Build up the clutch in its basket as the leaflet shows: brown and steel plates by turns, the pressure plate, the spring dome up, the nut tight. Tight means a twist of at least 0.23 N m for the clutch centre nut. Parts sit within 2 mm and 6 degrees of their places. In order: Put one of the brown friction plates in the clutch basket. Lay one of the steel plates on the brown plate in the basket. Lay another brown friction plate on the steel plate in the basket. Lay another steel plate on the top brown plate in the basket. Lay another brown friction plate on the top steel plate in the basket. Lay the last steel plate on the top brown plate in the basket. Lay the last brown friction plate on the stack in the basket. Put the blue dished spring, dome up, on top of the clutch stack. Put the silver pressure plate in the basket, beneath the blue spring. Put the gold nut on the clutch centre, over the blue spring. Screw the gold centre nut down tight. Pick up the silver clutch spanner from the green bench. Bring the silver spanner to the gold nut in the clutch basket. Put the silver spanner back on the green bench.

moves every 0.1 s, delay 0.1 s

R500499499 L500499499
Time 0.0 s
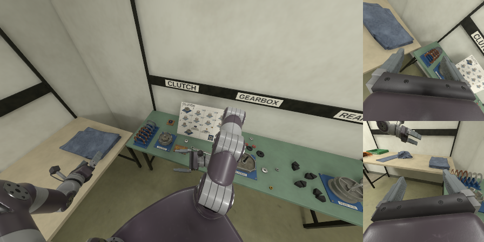C546 R493665336401507508506480598094e559596350 L381652333486536592586458530094e413569263

B501501497
B502504490
B504508481
B506512471
B509516462
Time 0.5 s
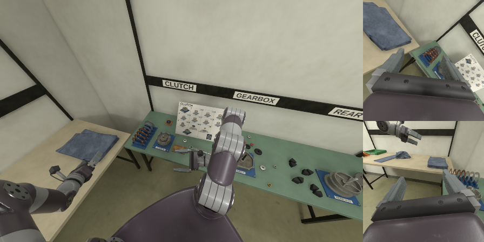C546 R492665336401507508506480598094e558596351 L381652333486536592586458530094e413569262

B511520453
B513523445
B515525438
B517527433
B518530427
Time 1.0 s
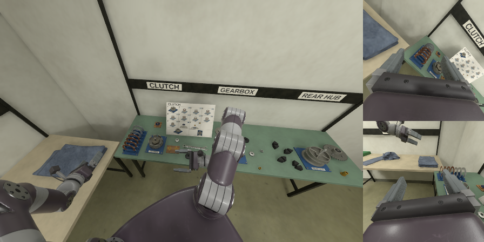C546 R493665336401507508506480598094e558596352 L381652333486536592586458530094e414569261

B519532423
B519533420
B520532419
B520532419
B520533419
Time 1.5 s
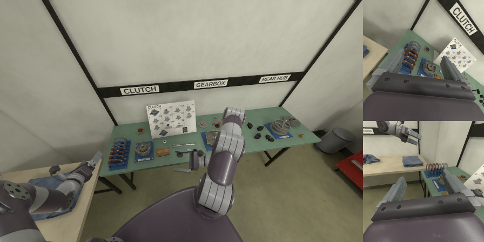C546 R493665336401507508506480598094e558596353 L382652334486536592585458530094e415569261

B519533421
B519531424
B518529428
B516526435
B514524441
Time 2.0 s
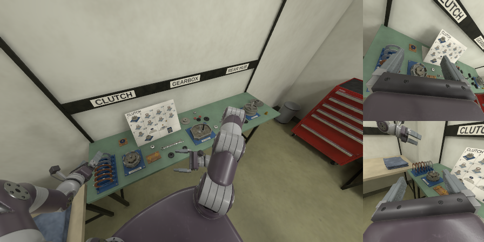C546 R493665336401507508506480598094e560596351 L382652333486536592585457530094e414569263

B512521448
B510518455
B508515464
B506511474
B504507485
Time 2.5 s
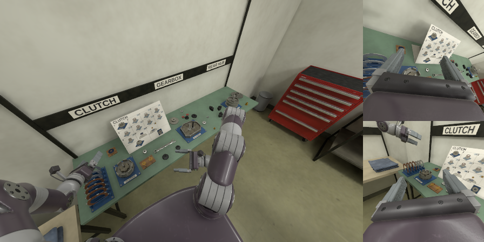C546 R493665336401507508506480598094e559596351 L382652333486536592585458530094e414569262

B502503493
hold
hold
hold
hold
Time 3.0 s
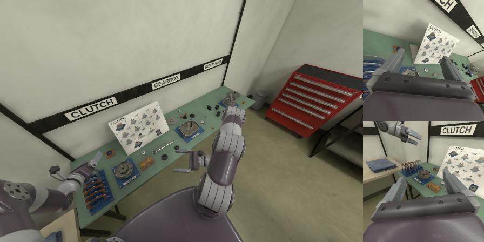C546 R493665336401507508506480598094e559596350 L381652333486536592586458530094e413569263

hold
hold
L498501498500497497500
L494504498500493492500
L490508497500489487500
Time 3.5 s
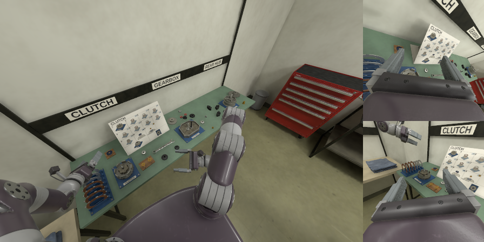C546 R493665336401507508506480598094e559596350 L380653333483537591581453534094e413570263

L486512496500484481500
L482516494501479476500
L479521491502473472500
Re500500499 L477525488503468467500e491506512
L475528483505462464500
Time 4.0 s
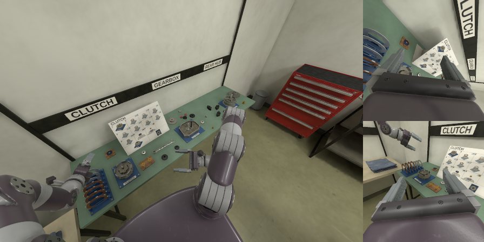C546 R493665336401507508506480598094e559596350 L370664330466547582531423556094e409573267

L472529476508455462500
L470526468511447462500
L468518461514443465500
L469511455517440470500
L474507450520438474500
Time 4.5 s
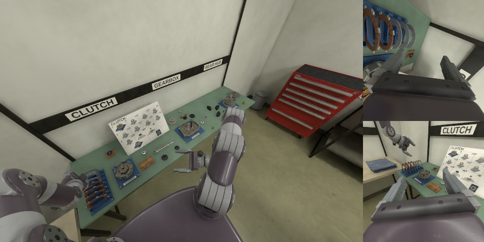C546 R493665336401507508506480598094e559596350 L356675315442562553441423525094e407575271

L482504450521438478500
L491503455520440482500
L500504464518445486500
L508504474516451489500
L514504483514456492500
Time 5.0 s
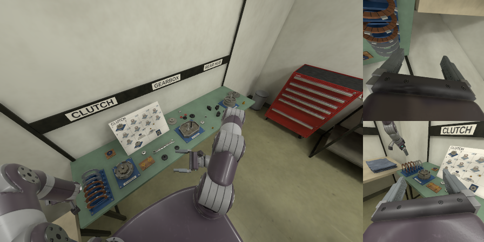C546 R493665336401507508506480598094e559596350 L350678294433573508444457429094e408572272

L520505489513458493500
L524506493513460493500
L527506497512463493500
L528506500512465494500
L529507503511467495500
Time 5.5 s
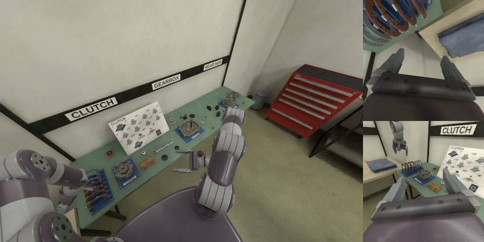C546 R493665336401507508506480598094e559596350 L363682290449584481512485402094e410570281

L529506505510471495500
L527505506509474496500
L523504507508477496500
L520504507507481497500
L516503505506485497500
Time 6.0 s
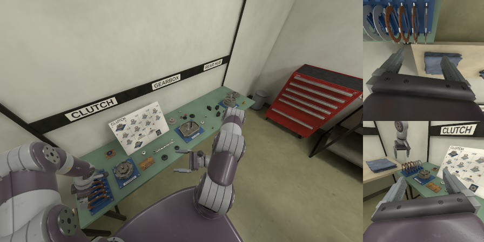C546 R493665336401507508506480598094e559596350 L375685294465590476552497414094e412570285

L511502504504490498500
L507501502502494499500
L503500500501497499500
hold
hold
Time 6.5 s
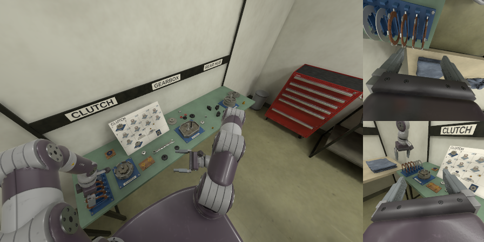C546 R493665336401507508506480598094e559596350 L380685296470592476563500423094e413570287

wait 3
L500499498
hold
hold
L500501499500500500490
L501504500500500500467
L501508500
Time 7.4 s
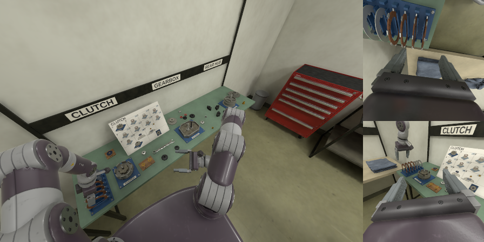C546 R493665336401507508506480598094e559596350 L380686295470592476563500422061e413570287

L500511500501501500476
L500513501
L500513501500501500487
L500515500
L500518500
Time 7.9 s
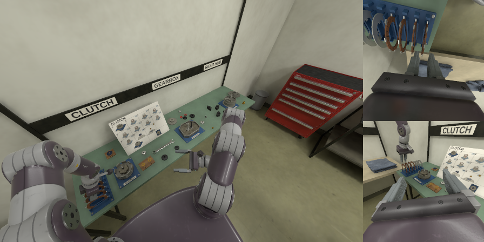C546 R493665336401507508506480598094e559596350 L380694296470592476562500422024e411576290

L500519500
L500519499
L500514499
L500508499
hold
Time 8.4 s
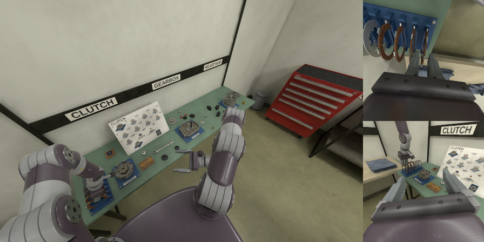C546 R493665336401507508506480598094e559596350 L380702296470592476562500422024e410584293

hold
hold
L500500499500500500476
hold
hold
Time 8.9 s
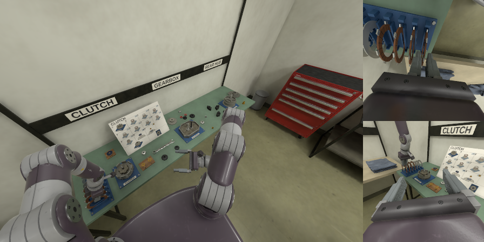C546 R493665336401507508506480598094e559596350 L380703296470592476562500422003e410584293

hold
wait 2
R500503501503500498500 L500493499
R499509504507499495500 L501486499
R498514508511498492500 L502478500501500501500
R498517510514498490500 L504472502503501502500
